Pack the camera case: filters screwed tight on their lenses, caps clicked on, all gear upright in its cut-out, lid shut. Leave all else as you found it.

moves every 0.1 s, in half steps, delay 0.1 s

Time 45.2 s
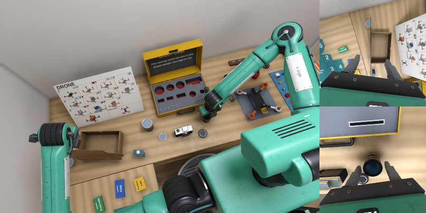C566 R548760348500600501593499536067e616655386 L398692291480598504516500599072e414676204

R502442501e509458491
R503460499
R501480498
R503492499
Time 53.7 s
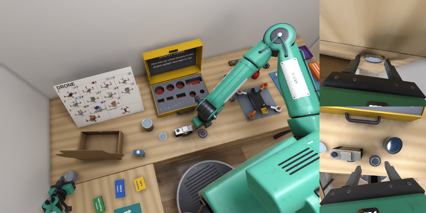C566 R537749330500600501587499550067e602646377 L355772268485573567403501477069e418675182

L500490496469486490500
L502492496463484489500
L500492496461484488500
Re497502501 L501492494451478483500e479488561
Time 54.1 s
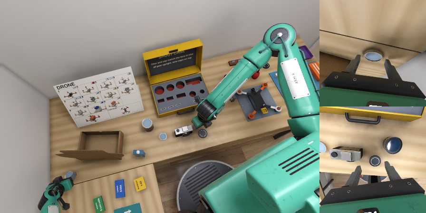C566 R537749330500600501587499550067e602646377 L355770268486585550405502469069e417672184

Re496502500 L503492493435472473500e473498593
L506490496440472473500e476508606
L505488503456480481500
L505490503477490489500
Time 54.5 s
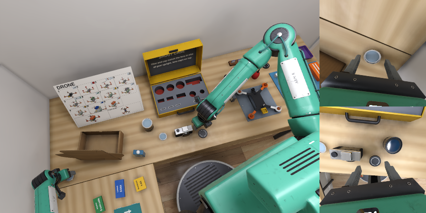C566 R537749330500600501587499550067e602646377 L355768267495599511412501453069e413671199

L504492500491496496500
hold
hold
L504500502
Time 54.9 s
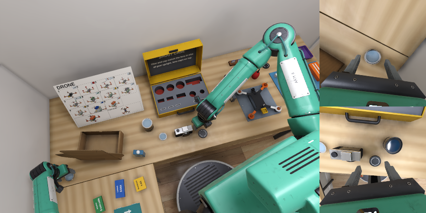C566 R537749330500600501587499550067e601646377 L355767267500600500414500449069e412671205

L504508502
L502516501
L501520498
L503518499
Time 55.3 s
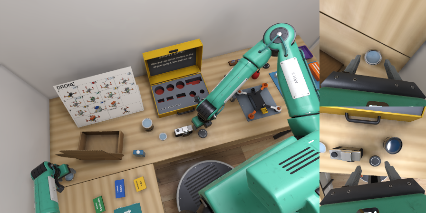C566 R537749330500600501587499550067e602646377 L355770268500600500414500449069e411672206

L503512499
L503508499
hold
hold
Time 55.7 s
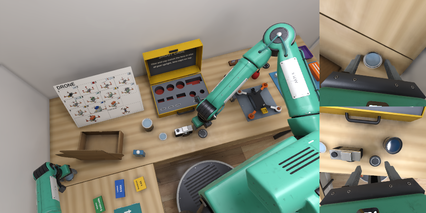C566 R537749330500600501587499550067e601646377 L355773268500600500414500449069e411673208

hold
L503496499500500500460
L503496499500500500460
L503496499500500500460
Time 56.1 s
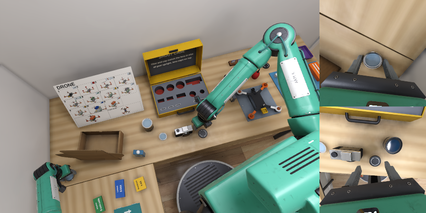C566 R537749330500600501587499550067e601646377 L355773267500600500414500449052e411673208

L503496499500500500490
L503496499502500501490
L504498500502500501490
hold
hold
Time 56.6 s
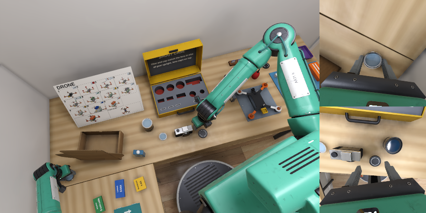C566 R537749330500600501587499550067e601646377 L355773267500600501414500449052e411673207

hold
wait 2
R522496506 L504476497
R547492514 L508456493
R583486522 L534442470
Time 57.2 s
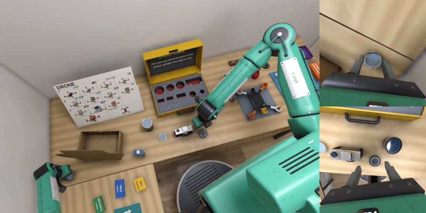C566 R538749331500600501587499550067e603646377 L355772268500600501414500449052e411673207

R610482530 L564440446
R621480534e656514499 L590444441500496500500
R623480535e681544489 L607452452498488499500
R623482539e686542469 L620462478498474499500
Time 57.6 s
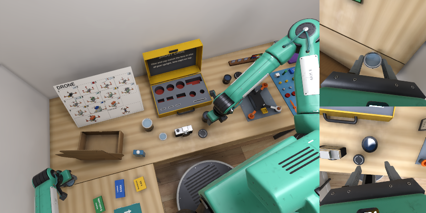C566 R558746337500600501587500550067e629646378 L366761259499600501415500448052e416670187

R622484541e676526447 L626468501499460497500
R621482538e672520428 L629472513501444498500
R619482535 L630474516501432498500
R613482532500500500500e655562395 L631474519501426498500
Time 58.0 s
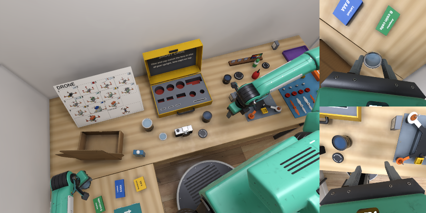C566 R584742345500600501587500550067e667653368 L392754257499600501432500427052e422672173

R601484531e636576392 L630474520501426498500
R576488523e589562416 L630474520501432498500
R548494516e547534449 L630476520500440500500
R522498509 L626480523498454499500
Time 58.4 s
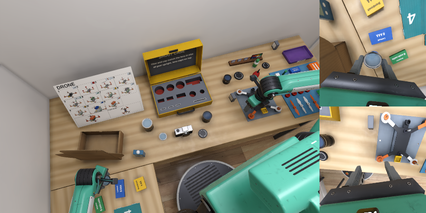C566 R604739351499600500587501550067e696666346 L419748261499600501477501403052e424672170

R507498503501500498500 L625480531499470497500
L623482544501486498500
L619486557e456470614
L609492573e455462649
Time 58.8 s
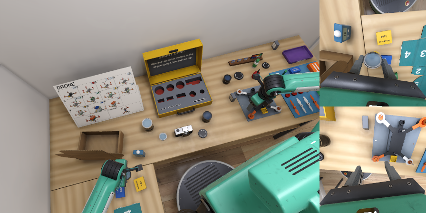C566 R607739352500600501587500550067e698668343 L445744268499600501501501400052e418670181

L603496585e462460672
L599498590e479468683
L601500591e496476684
L602502587501500498500e511484676
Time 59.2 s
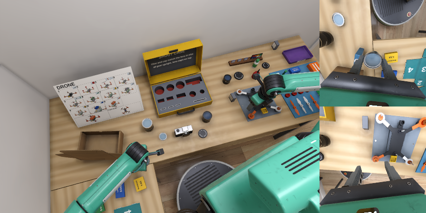C566 R607739352500600501587499550067e698668343 L466743284499600500501500400052e411662215

L603502585e527490670
L605504582e543498665
L606504580501500498500e554504655
L609506579e562510643
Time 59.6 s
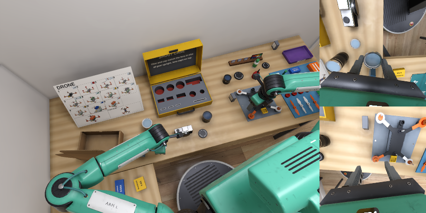C566 R607739352500600501587499550067e698668343 L487744302499600500501500400052e416660251

L608506576e570514631
L606506575e581512623
L606504575
L607506573
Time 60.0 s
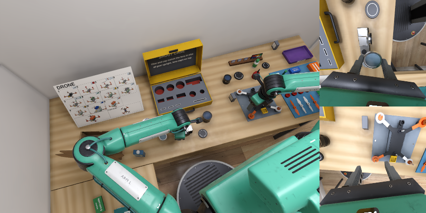C566 R607739352500600501587500550067e698668343 L510745319499600500501500400052e431662280

L607508573
L604506574
L603508572e600516573
Re499500502 L593516565
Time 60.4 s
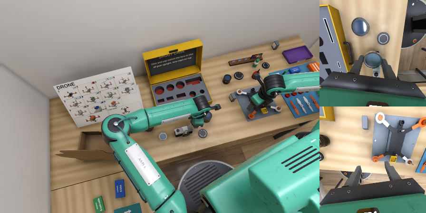C566 R607739352500600501587500550067e698668343 L533747335499600500501500400052e451666300

L578522555
L548526534
L516534512
L499520502
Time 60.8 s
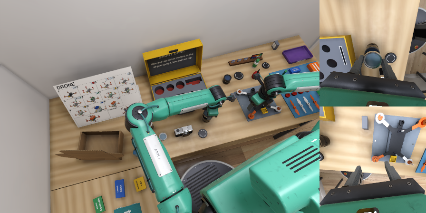C566 R607739352500600501587500550067e698668343 L549752347499600500501500400052e468669311

hold
hold
hold
hold
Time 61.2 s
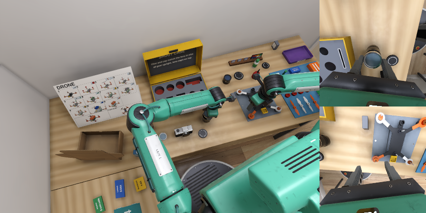C566 R607739352500600501587500550067e698668343 L549754347499600500501500400052e469671311

hold
R495498496 L495498497
hold
L495500496
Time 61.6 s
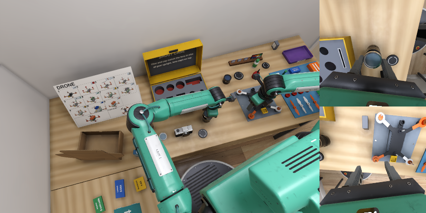C566 R607739352500600501587500550067e698668344 L549754347499600500501500400052e468671311

hold
L499498497
hold
L501504498
L502512496
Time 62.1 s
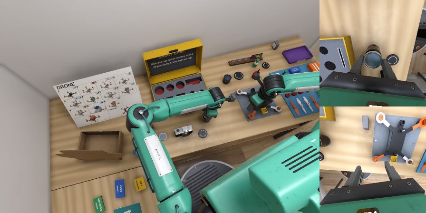C566 R607739352500600501587500550067e698668344 L549754347499600500501500400052e468671310

L500516496
L500514496
L499512497
L499510497500502500500
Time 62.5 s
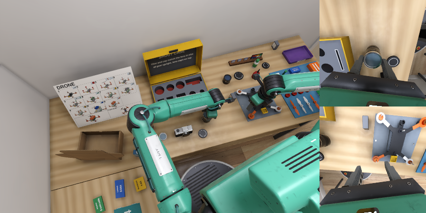C566 R607739352500600501587500550067e698668344 L549758347499600500501500400052e469673311

L499508497500524500500
R499498497 L499508497500554500500
L499508497500582500500
L499508497500600500500
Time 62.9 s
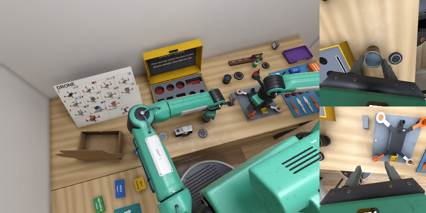C566 R607739352500600501587500550067e698668344 L549758347500600500476500403052e469673311

L499508497500608500500
L499508497500610500500
L499506497500610500500
L499506497500610500500
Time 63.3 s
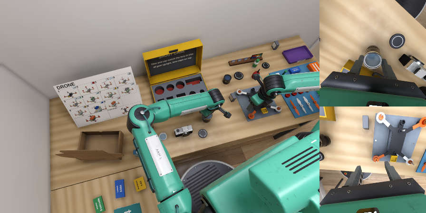C566 R607739352500600501587500550067e698668344 L549758347500600500415500447052e469673311

L499506497500610500500
L499506497500610500500
L499506497500612500500
L499506497499610502500
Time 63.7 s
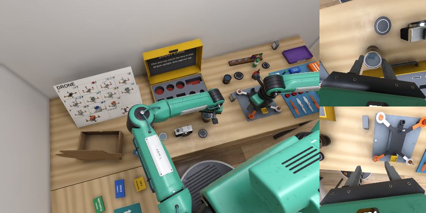C566 R607739352500600501587500550067e698668344 L549758347501600500403501523052e469672311

L499506497499610502500e505496503
L499506497500610500500
L497506496500610500500
L497506496500610500500
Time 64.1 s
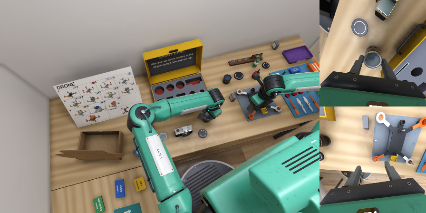C566 R607739352500600501587500550067e698668344 L549758347501600500448501585052e469671311

L497506496500610500500
L497506496500610500500
L497506496500610500500e504498502
L497506496500610500500
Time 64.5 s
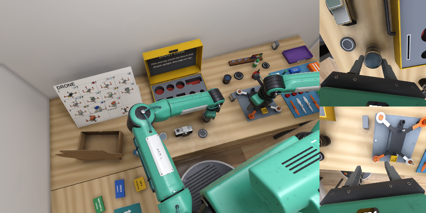C566 R607739352500600501587500550067e698668344 L549758347501600499524500597052e469671311

L497506496500610500500
L497506496500610500500
L499506497500610500500
L499506497500610500500
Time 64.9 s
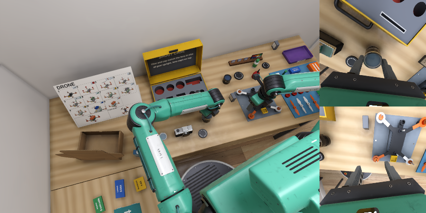C566 R607739352500600501587500550067e698668344 L549758347501600499586500551052e470670311

L499506497500612500500
L499506497500610500500
L499506497500610500500
L499506497500610500500e505498504
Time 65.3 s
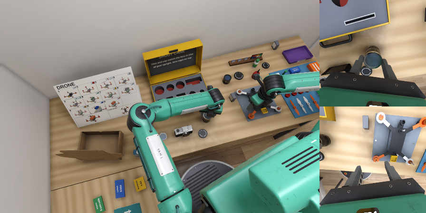C566 R606739352500600501587500550067e698668344 L549758347500600499597500475052e470670311

L499506497502600501500
L499506497502584501500
L499506497500554500500
L499506497500524500500
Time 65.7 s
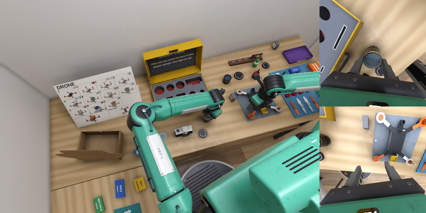C566 R607739352500600501587500550067e698668344 L549758347500600500561500421052e470669311

hold
hold
L499484497
L499458497
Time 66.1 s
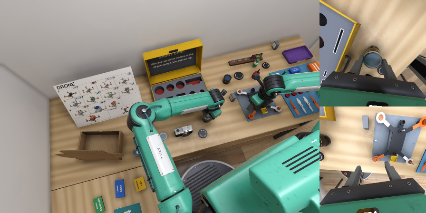C566 R607739352500600501587500550067e698668344 L549758347500600500556500417052e470669311

L499414497500500500500
L500384496
L500366496
R496498498500500500516 L499366497
